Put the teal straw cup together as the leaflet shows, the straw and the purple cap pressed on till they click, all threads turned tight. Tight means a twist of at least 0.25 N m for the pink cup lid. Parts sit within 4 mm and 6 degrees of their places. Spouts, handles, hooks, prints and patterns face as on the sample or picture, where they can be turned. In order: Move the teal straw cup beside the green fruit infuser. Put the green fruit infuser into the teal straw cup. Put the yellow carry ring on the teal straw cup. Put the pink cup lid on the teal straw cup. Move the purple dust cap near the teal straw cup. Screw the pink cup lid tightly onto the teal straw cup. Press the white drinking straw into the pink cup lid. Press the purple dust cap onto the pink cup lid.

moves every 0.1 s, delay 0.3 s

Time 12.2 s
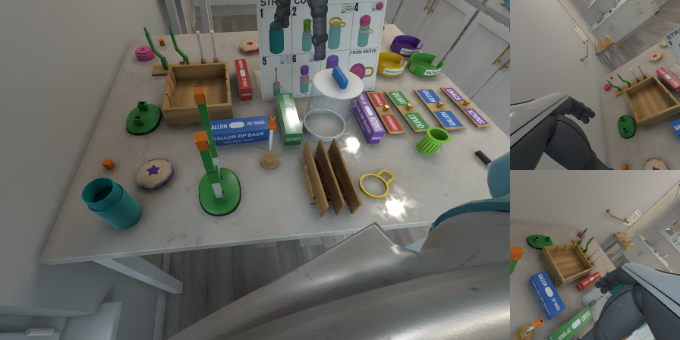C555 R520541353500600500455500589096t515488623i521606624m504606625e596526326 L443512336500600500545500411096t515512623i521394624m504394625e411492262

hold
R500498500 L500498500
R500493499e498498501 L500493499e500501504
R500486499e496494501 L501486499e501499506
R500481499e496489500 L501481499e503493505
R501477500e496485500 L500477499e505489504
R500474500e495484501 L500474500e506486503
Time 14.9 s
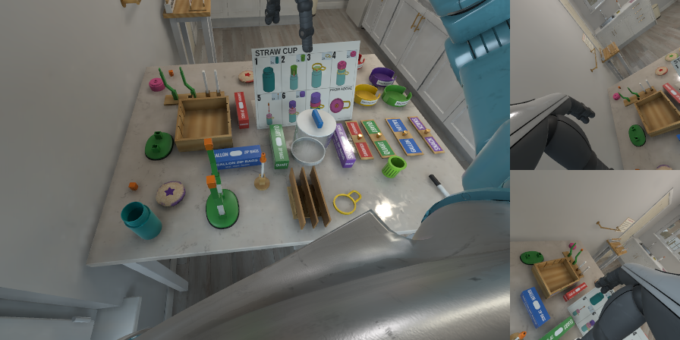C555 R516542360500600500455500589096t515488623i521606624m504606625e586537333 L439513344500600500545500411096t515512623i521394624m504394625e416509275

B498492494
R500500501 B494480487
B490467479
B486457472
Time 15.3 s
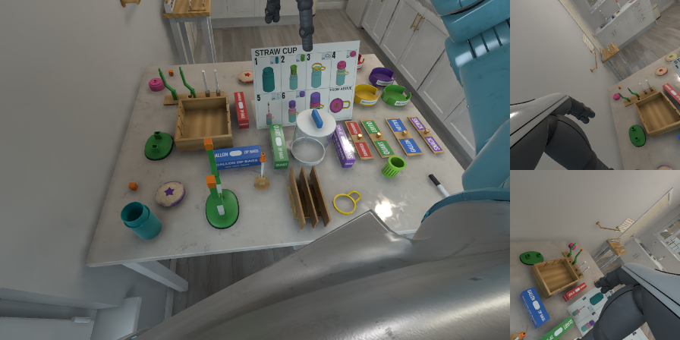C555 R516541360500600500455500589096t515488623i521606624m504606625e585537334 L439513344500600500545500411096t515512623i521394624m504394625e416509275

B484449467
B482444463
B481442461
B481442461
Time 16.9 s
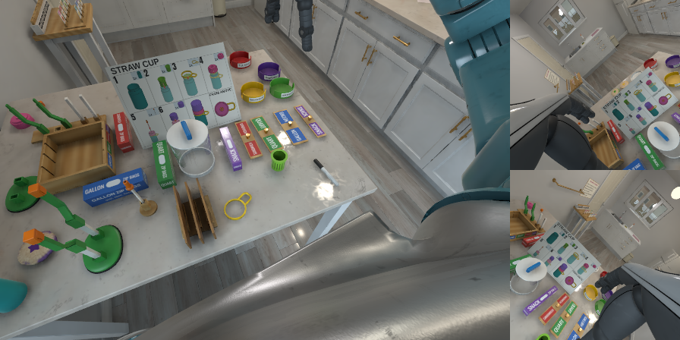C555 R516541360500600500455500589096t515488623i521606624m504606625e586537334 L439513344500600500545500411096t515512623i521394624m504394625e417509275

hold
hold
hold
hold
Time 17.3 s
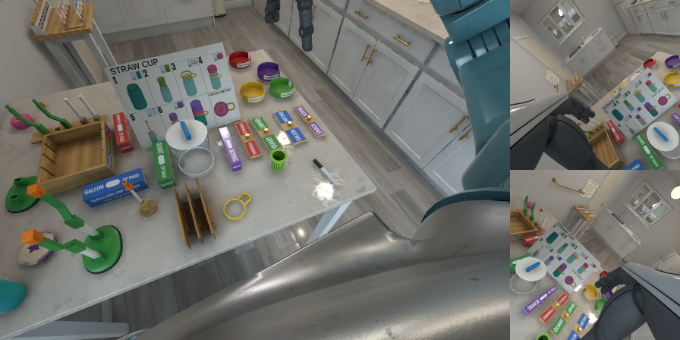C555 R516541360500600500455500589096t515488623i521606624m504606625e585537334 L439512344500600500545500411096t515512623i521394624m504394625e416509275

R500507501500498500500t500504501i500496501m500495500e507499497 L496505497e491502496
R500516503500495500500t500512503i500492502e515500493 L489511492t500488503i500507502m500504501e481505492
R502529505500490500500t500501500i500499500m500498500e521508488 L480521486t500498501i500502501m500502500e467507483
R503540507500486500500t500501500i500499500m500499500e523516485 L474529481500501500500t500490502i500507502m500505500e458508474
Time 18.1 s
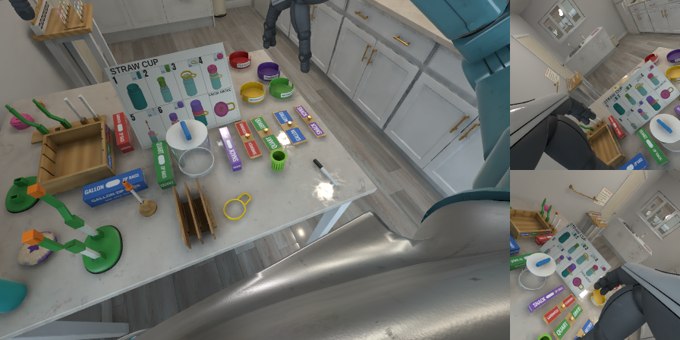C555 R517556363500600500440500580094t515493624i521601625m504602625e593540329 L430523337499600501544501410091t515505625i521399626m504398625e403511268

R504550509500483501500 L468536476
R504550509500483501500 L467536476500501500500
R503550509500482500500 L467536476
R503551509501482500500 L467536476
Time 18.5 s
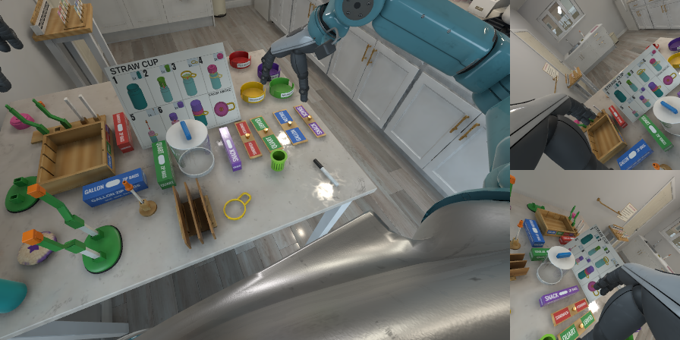C555 R519577367500600500422501562094t515492624i521601626m504601625e600547323 L416539327500600500544500410095t515508624i521398625m504398626e386521255

R503551509501483500500 L467536477499501500500
R504550509500483500500 L468536477
R504550509500482500500 L468536476
R503550509501482500500 L467536476
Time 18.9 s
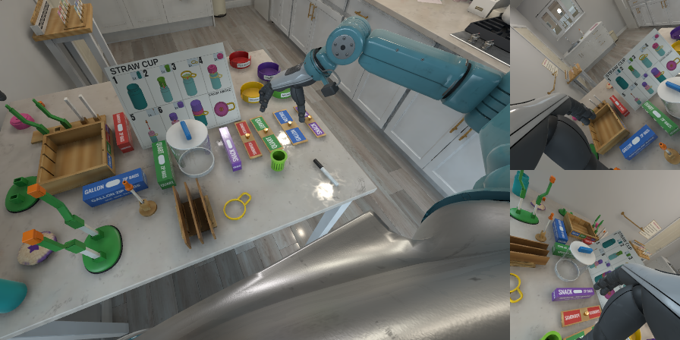C555 R520599371500600500408500540094t515492624i521601626m504601625e601553321 L401554316500600500543500410095t515508624i521398625m504398626e376532238

R503550508501483500500 L467536476500501500500
R503549508501483499500 L467536476
R503548508501483499500 L468537476
R503543507501485500500 L468537476
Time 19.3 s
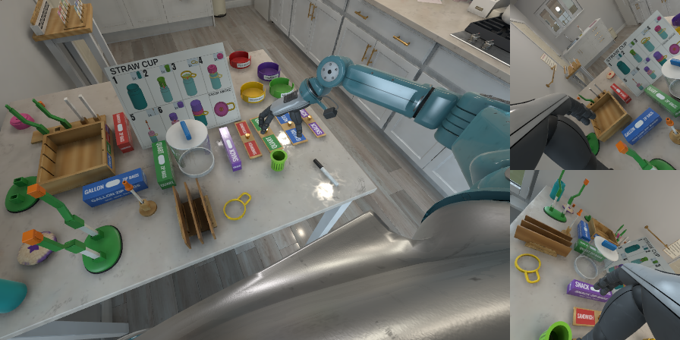C555 R521621374499600499401500515094t515492624i521601626m504601625e594562321 L387570306500600500542500409095t515508624i521398625m504398626e372539220

R502531505501489500500 L467537476500501500500
R501519503501493499500 L467536476
R501508501500497499500 L468536476
L468536476
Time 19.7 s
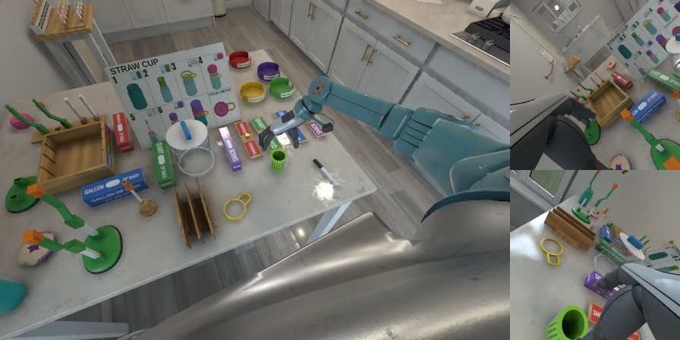C555 R523640377499600500400499492094t515492624i521601626m504601625e581571324 L373586296500600500541500409095t515508624i521398625m504398626e372541203

L468536476500501500500
L468537476
L468537476
L468537477
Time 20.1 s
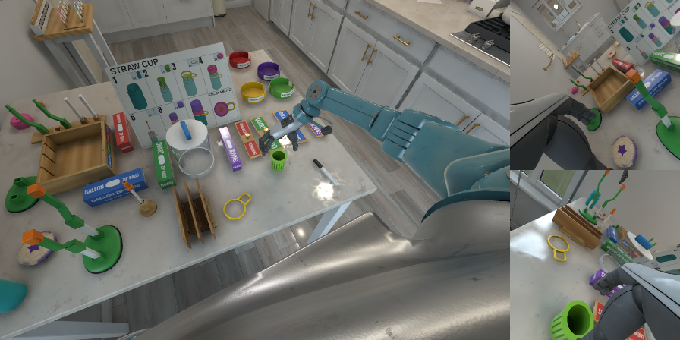C555 R523644378500600500401500488094t515492624i521601626m504601625e576573325 L359602286500600500540500409095t515508624i521398625m504398626e373540193

L471536479
L476534482500501501500
L484525488
L493516494
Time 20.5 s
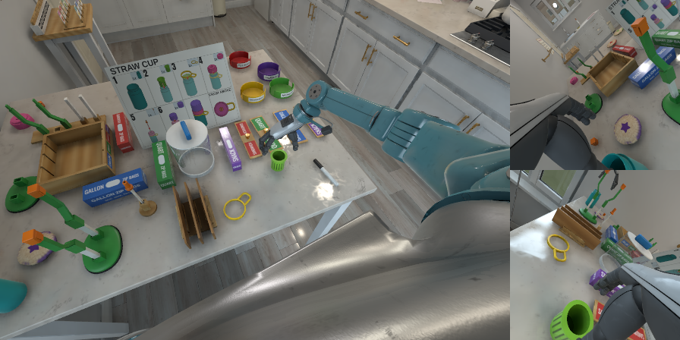C555 R523643378500600500401500488094t515492624i521601626m504601625e577573325 L346618276500600500540500408095t515508624i521398625m504398626e374541190

L498507498
L499502500
hold
hold
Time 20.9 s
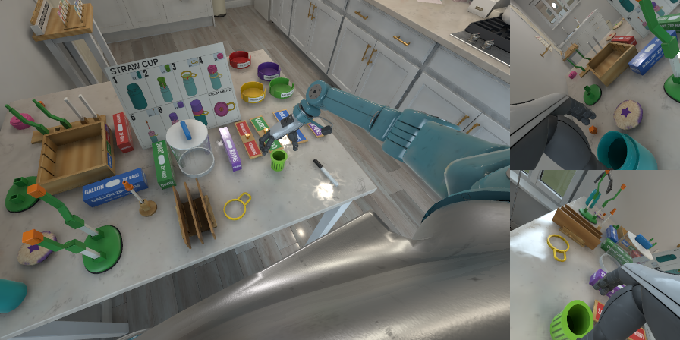C555 R523644378500600500401500488094t515492624i521601626m504601625e577573325 L340627271500600500539500408095t515508624i521398625m504398626e374545191

R500505500t500504500i500498500m500497500 L501506500500500499500t500495501i500501500m500502500
R501510500t500510500i500493500m500492500 L501514499t500493501i500507500m500508500
R501515499501500500500t500506500i500489499m500489500 L501520499i500511500m500510500
R500516500t500505500i500492499m500495500 L500522500t500495500i500504500m500504500
R500513500t500504500i500497500m500495500 L501518500t499497500i500503500m500504500
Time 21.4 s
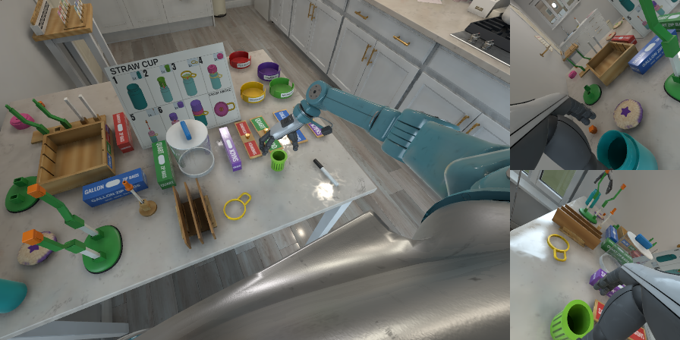C555 R523644378500600500401500488093t515493624i521600626m504601625e576573325 L340628271500600500539500408095t515508624i521398625m504398626e374545192

R500508500t500506500m500499500 L500511500t499497500i500502500e499503506
R500504500t500512501i500495501m500496500 L500505499t500499500i500501500m500501500
Rt500503500i500498500m500499500 L500501500t500492501i500505501m500503500
Rt500498500i500500499 Lt500501500i500499500m500500499
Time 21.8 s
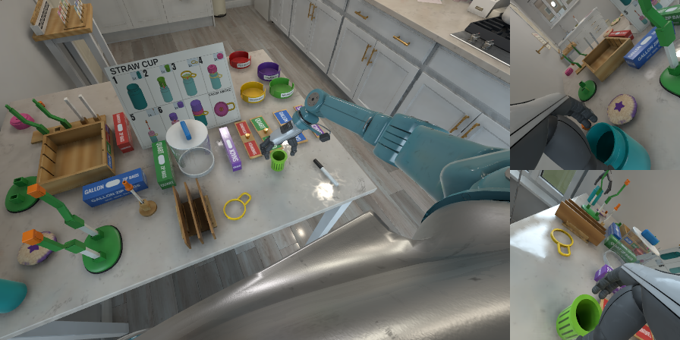C555 R523650378500600500401500488075t515501624i521590625m504592625e573576324 L340637271501600500539500408079t516500625i521406626m504406626e375550194

Lt500494500i500504500m500503499
Ri500502500 Lt501488500i500508500m500505500
R500500500500501500500 Lt501480499i500513500m500507500
R500500500500502500500 Lt500502499i500498499m500499500
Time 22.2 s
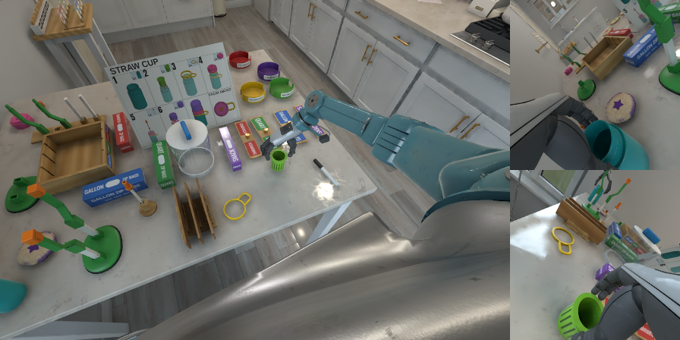C555 R523651378500600501401500488067t515507625i521588626m504589625e572576324 L340638271500600500539500408071t515496625i521410626m504409625e374549195

Lt499512499i500493499m500496500
Lt499514499i500492499
Lt500508500i500496500
Lt500502500i500499500m500499500
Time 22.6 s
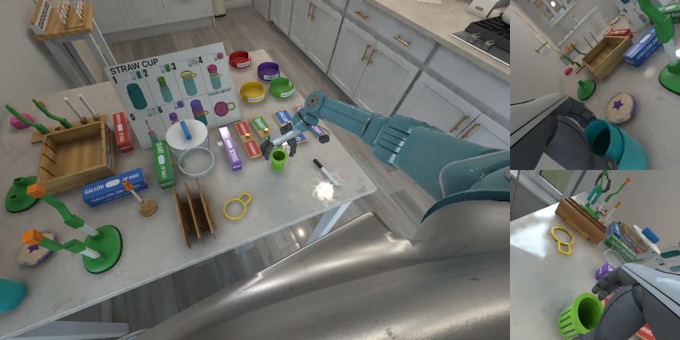C555 R523651378500600501401500489071t515504624i521590626m504590625e573576324 L340638271500600500539500408057t516487625i521415626m504414625e374549195

Rt500503500i500498500m500497500 Lt501496500i500504500m500503500
Rt500508500i500493500m500492500 L500500500500501500500t500490500i500510500m500509500
Rt500512500i500489500m500488500 L500500500500502500500t500488500i500512500m500512500
Rt500511500i500489500m500488500 Lt500497500i500501500m500502500
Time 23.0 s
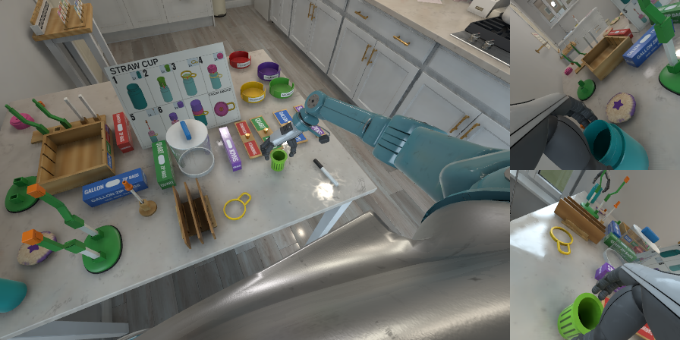C555 R523651378500600501401500490071t515504624i521590626m504590625e573576324 L340638271500600500539500408075t515499624i521408625m504409625e374549195

Rt500510500i500489500m500495500 L500500500500501500500t500496500i500502500m500499500
Rt500502500i500501500m500500499 Lt501489500i500506500m500501500
R500499500 Lt501478498i499515499m500508499
R500496500 L500495500500499500500
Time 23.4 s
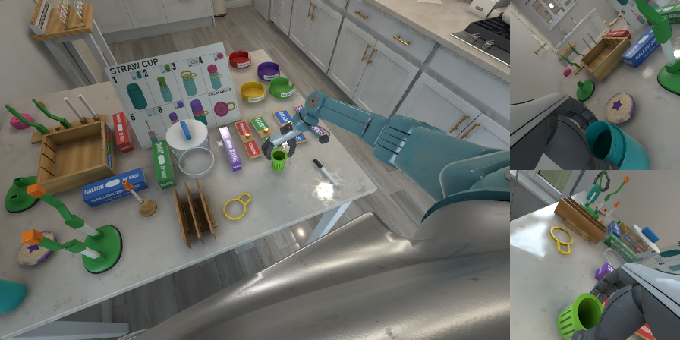C555 R523651378500600501401500490055t515511625i521581626m504580626e573576324 L340638271500600500537500407059t515491624i521416625m504417625e374549195

R499491499500498500500t500503500i500499500m500499500 L500487501500498500500t501479497i499515498m500509499
R494483495e511492502 L500474501500498500500i500515498
R487478490 L501462501
R478478483 L504453503t501479496
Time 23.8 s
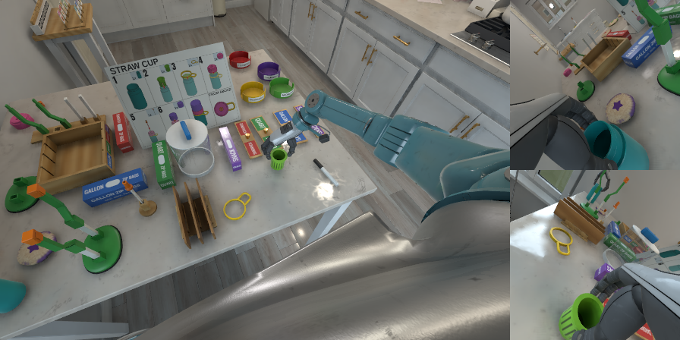C555 R523650377500600501401500489056t515511625i521583626m504582625e574576324 L340636271501600500538500407054t515488625i521418625m504418625e374549195

R471481478 L506449505
R468484476 L508448507
R470486477 L509448509
R477490482 L511448511
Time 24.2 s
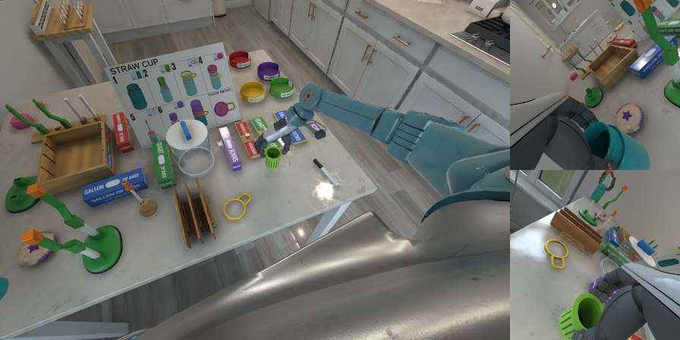C555 R516641372500600501401500488056t515511625i521582626m504582625e579573324 L341620272500600500539500408053t515487625i522419625m504418625e374542190

R485494489 L512449512
R493497495 L513450513
L514450513
L515451514
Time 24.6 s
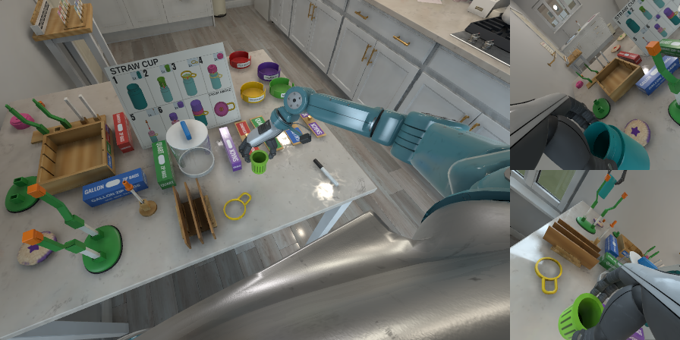C555 R505636364500600501401500488056t515511625i521582626m504582625e580573323 L345597276500600500539500408053t515487624i522419625m504418625e375536186

L516452515
L516453516
L515457515
L511468511e496497515
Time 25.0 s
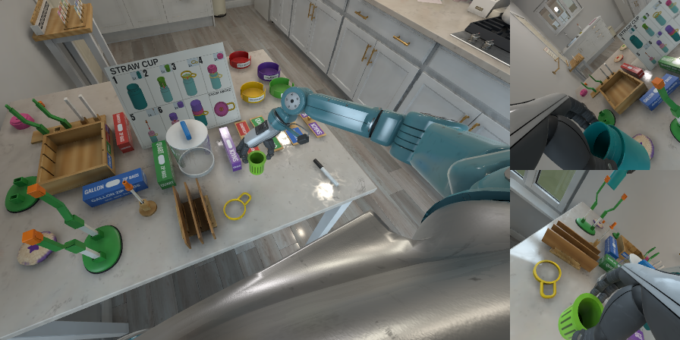C555 R503636363500600501401500488056t515511625i521582626m504582625e580573323 L351576282500600500539500408053t515487624i522419625m504418625e374535188

L507480507e497494511
L504491503e499497506
L501497501
hold
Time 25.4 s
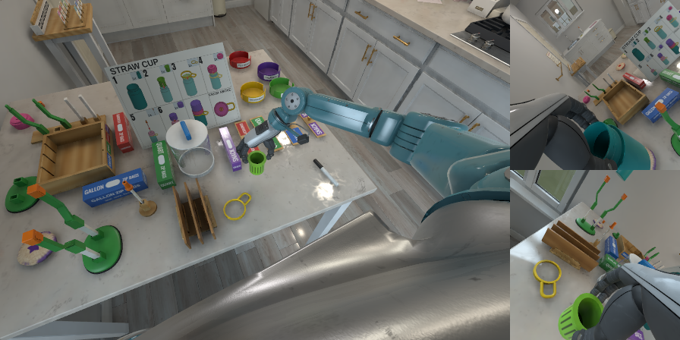C555 R503636363500600501401500488056t515511625i521582626m504582625e579573323 L357560287500600500539500408053t515487624i522419625m504418625e372534195

hold
hold
B501493499
B501482496
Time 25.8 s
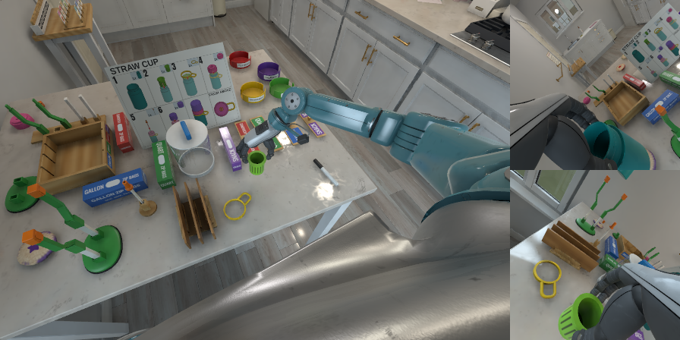C555 R503636363500600501401500488056t515511625i521582626m504582625e580573323 L358558288500600500539500408053t515487624i522419625m504418625e372533197

B502469494
B503458492
B503449490
B503442488
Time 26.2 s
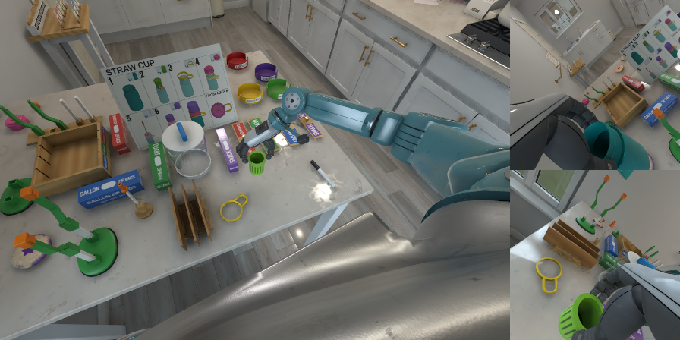C555 R504636363501600501401501488056t515511625i521583626m504582625e579573323 L358559288501600500539500408053t515487624i522419625m504418625e372533196

B504439488
B504438488
B503440488
B503445489
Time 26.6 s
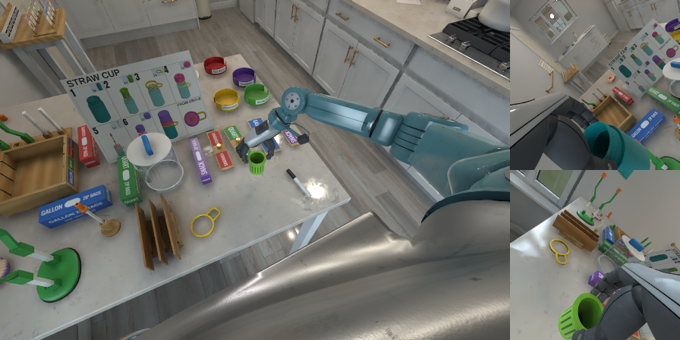C555 R504636363500600501401500488056t515511625i521582626m504582625e576573322 L358559288501600500539500408053t515487624i522419625m504418625e370533194

B503453491
B503463493
B502474495
B501487497
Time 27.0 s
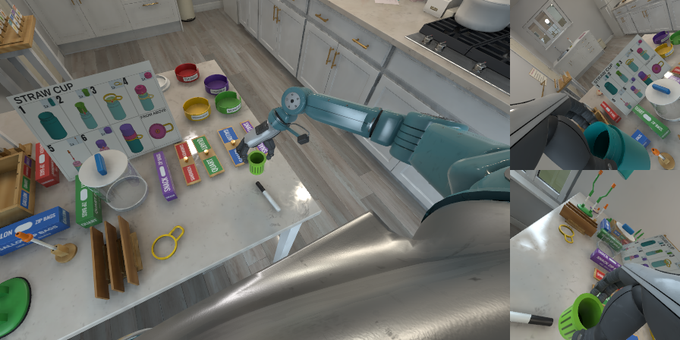C555 R503636363500600500401500488056t515511625i521582626m504582625e576573322 L357558287500600500539500408053t515487624i522419625m504418625e369533194

hold
hold
hold
hold
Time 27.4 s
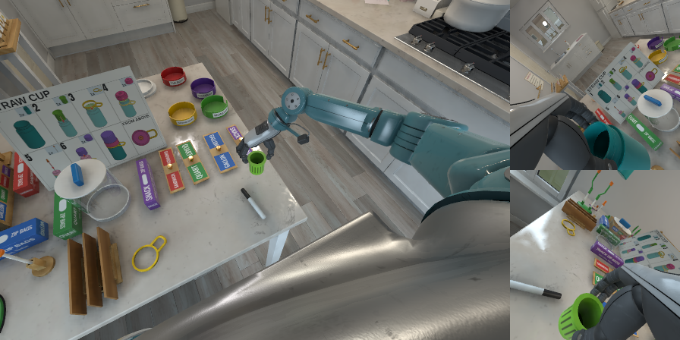C555 R503636363500600500401500488056t515511625i521582626m504582625e579573323 L357558287500600500539500408053t515487624i522419625m504418626e371533196

hold
hold
hold
hold
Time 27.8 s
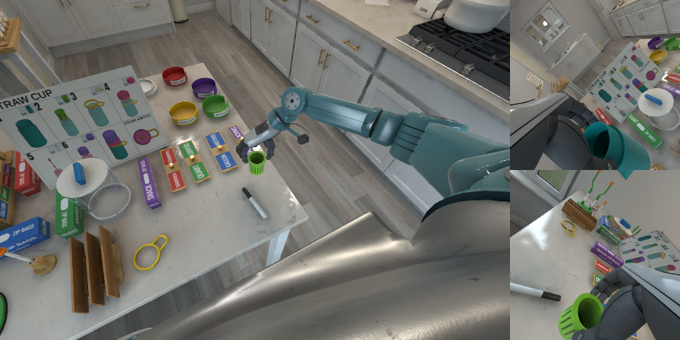C555 R503636363500600501401500488056t515511625i521582626m504582625e579573323 L357558288500600500539500408053t515487624i522419625m504418625e372533196

hold
hold
L506503502
L513508504
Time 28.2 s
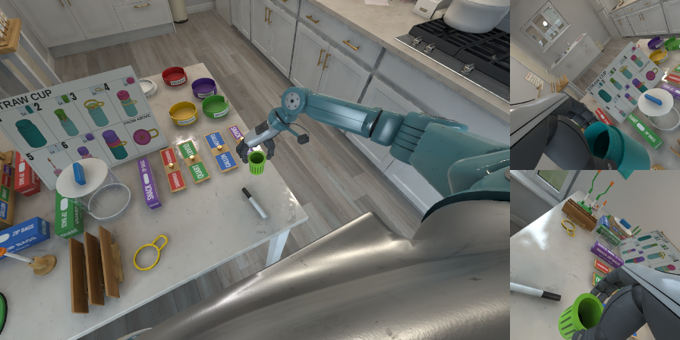C555 R504636363500600501401500488056t515511625i521582626m504582625e580573323 L358558288500600500539500408053t515487624i522419625m504418625e372533197

L524516508
L534522512500499500500
L540526515
L542527515500499500500
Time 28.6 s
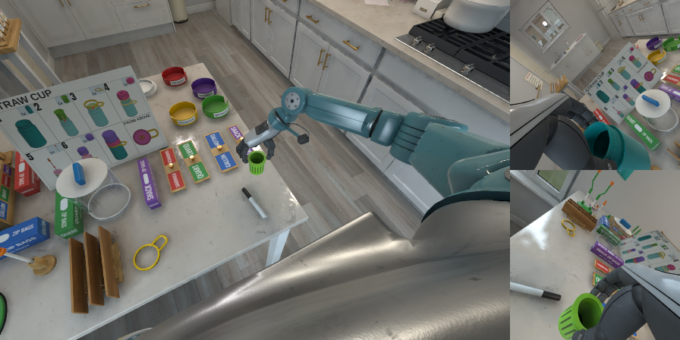C555 R504636363500600501401500488056t515511625i521582626m504582625e580573323 L361561289500600500539500408053t515487624i522419625m504418625e372534197

L542527515500499501500
L542528515
L542528515500499500500
L541527514
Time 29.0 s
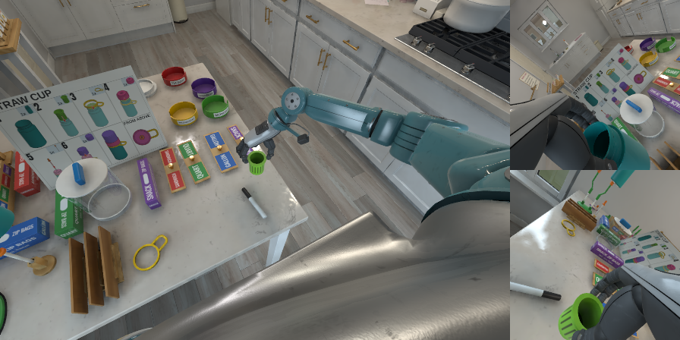C555 R503636363500600501401500488056t515511625i521582626m504582625e580573323 L378572295500600500540500409053t515487624i522419625m504418626e372537201

L541527514499499500500e504516533
L542528514e506517535
L542527515500499500500e510520537
L542527515e513522537
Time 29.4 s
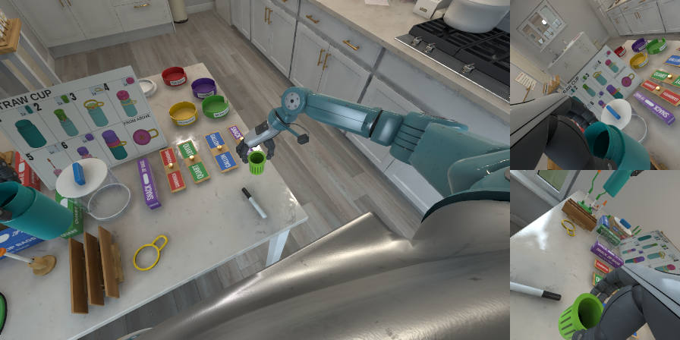C555 R503636363500600501401500488056t515511625i521582626m504582625e580573323 L396584301499600500542500409053t515487624i522419625m504418626e372544213

L542527515e516523536
L541528515500499501500e520523537
L541528514e523523536
L542527514e526523534
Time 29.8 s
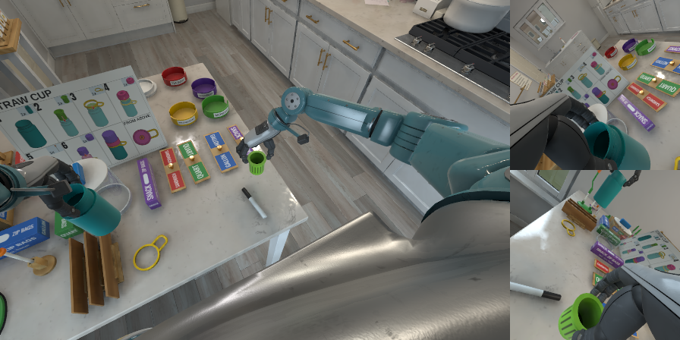C555 R503636363500600501401500488056t515511625i521582626m504582625e579573323 L415596307499600499543500410053t515487624i522419625m504418626e376552228

L542528514500499500500e528523531
L541528515t502479497i498514498m501509498e531521529
L541528514500499500500e533520527
L541528514e535519525
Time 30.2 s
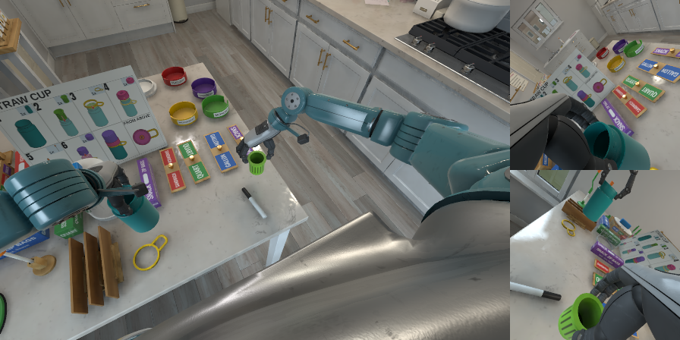C555 R503636363500600501401500488056t515511625i521582626m504582625e580573323 L432608313498600499544500410053t515487624i522419625m504418626e385562243

L541528514500499500500e537518522
L540528514e538517519
L533529511e534515514
L525529508500500501500e527513508
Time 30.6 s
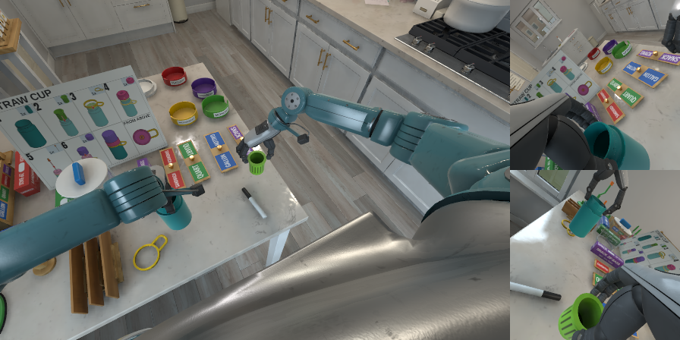C555 R503636363500600501401500488056t515511625i521582626m504582625e580573323 L450620320498600498546500411053t516488624i520419625m504418625e400571255

L514522505e518509503
L505515502e508506500
L501510500501500499500e502503499
L500508499t500479497i500514498
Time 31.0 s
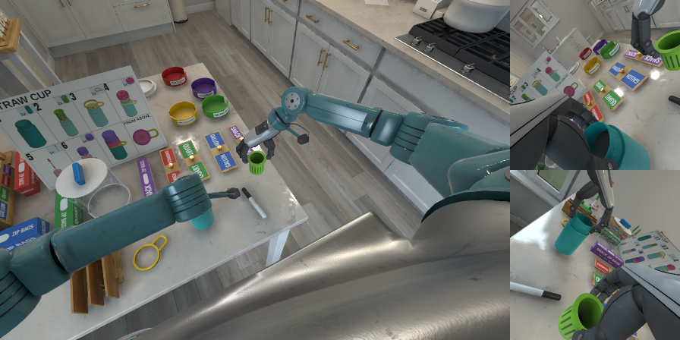C555 R503636363500600501401500488056t515511625i521582626m504582625e579573323 L463633324497600498546499411053t516488624i520419625m504418625e414578261

L499505500
L499504500500499500500
hold
hold
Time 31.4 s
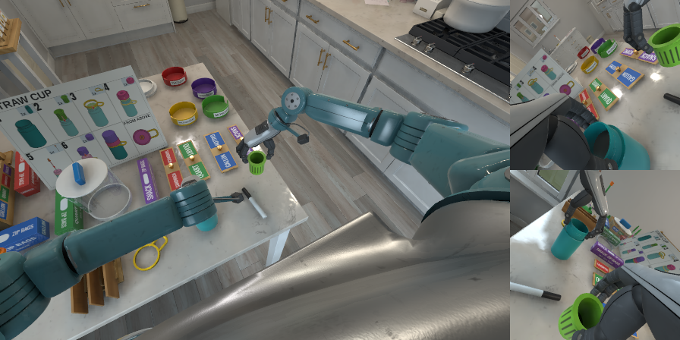C555 R503636363500600501401500488056t515511625i521582626m504582625e580573323 L464637324498600499546500411053t516488624i521420625m504418625e416580261

L500500500t500484498i499510499m500506499
R499499500 Lt500494500i500503500m500502500
R497494497 L500499500t500501500i500499500m500499500
R494488493 Lt500501500i500499500m500499500
R487480487 Lt500502500i500498500m500498500
R480474480 L500499500t500502500i500498500m500498500
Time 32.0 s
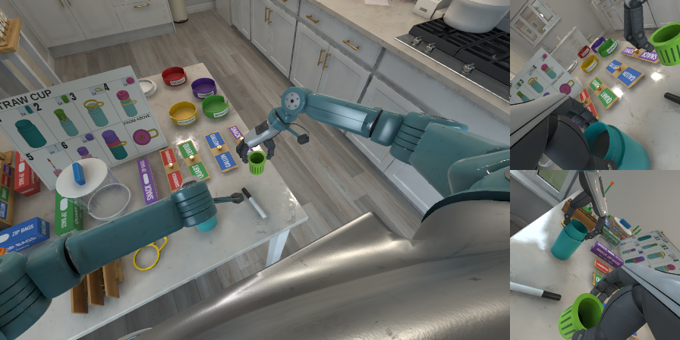C555 R503636363500600501401500488056t515511625i521582626m504582625e579573323 L464638324498600499547500412054t515488624i521419625m504418625e417580261

R474473475 L500495500t500505500i500494500m500494500
R471475471 L499490500500499500500t500510500i500489500m500489500
R469477469 L495486497500496500500t500514500i500485500m500485500
R468479469 L489486492500494500500t500514500i500486500m500486500
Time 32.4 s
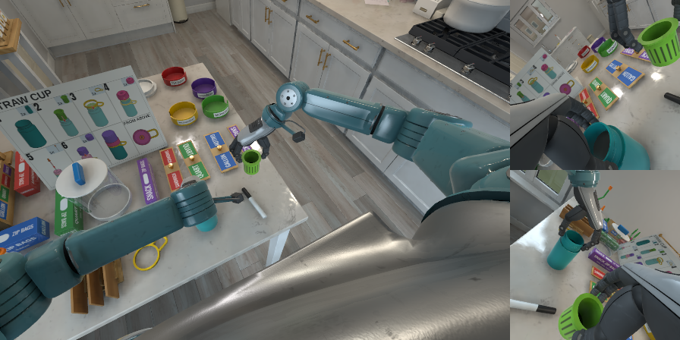C555 R498628358500600501401500488056t515511625i521582626m504582625e580571324 L464637324498600499547500412059t515491625i521417625m504416625e417580261

R467481468 L479495484500494500500i500491500
R467483468 L469507478500493500500
R467486467499500500500 L464516475500493499500e474504474
R467490467 L463520475500493499500e474502472
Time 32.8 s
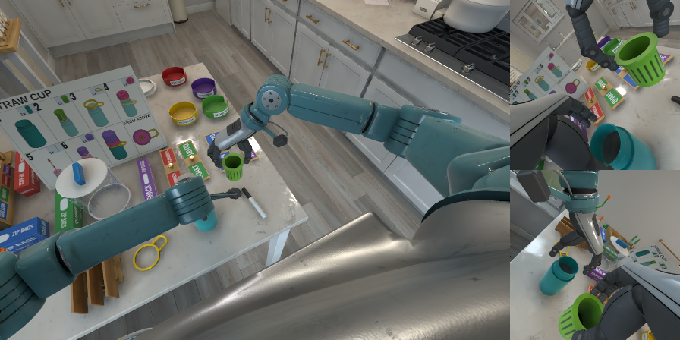C555 R485618345500600501401500488056t515511625i521582626m504582625e575571326 L461632323498600499551500414088t515504625i521402626m504401626e414579261

R470498471 L464522474500492499500e477503470
R476507475 L464522474501492500500e479503469
R485511484 L464522474501492500500e480502469
R493510493 L465523475500493500500e483500471
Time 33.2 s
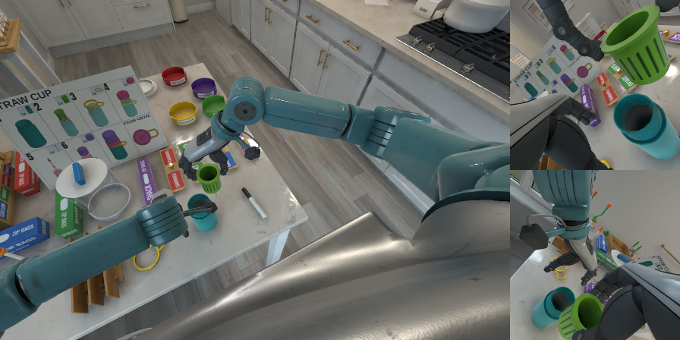C555 R471612331500600500401500488056t515511625i521582626m504582625e564573328 L447638313499600499560500420096t515509624i521398625m504398625e404581250

R498506498500500501500 L469524478500493500500e487500474
L474524482501493500500
L483519488500495500500
L491513494500497500500
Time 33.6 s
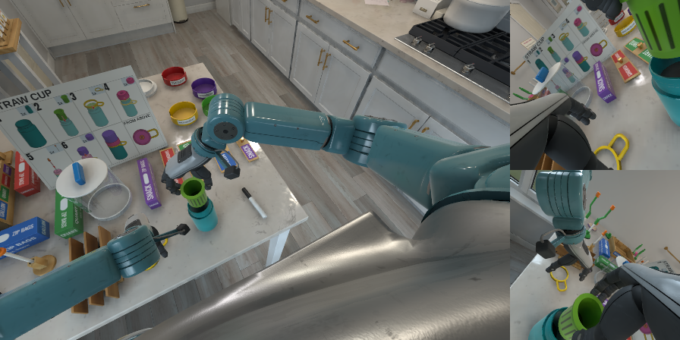C555 R463615324501600500401501488056t515511625i521582626m504582625e558577326 L432647302500600499569500427096t515509624i521398625m504398625e395581237

hold
hold
hold
hold
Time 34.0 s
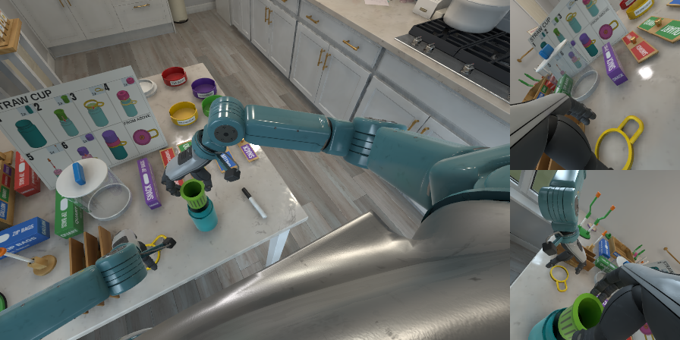C555 R463616323500600500401500488056t515511625i521582626m504582625e558577326 L424656296500600500574500433096t515509624i521398625m504398625e393582231

hold
R500503500 L499506500t500494501i500503500m500505500
R499506500 L499512500500500499500
R499509500 L499517500t500495500i500504500
R500513499 L499519500t500499500i500499500m500499500
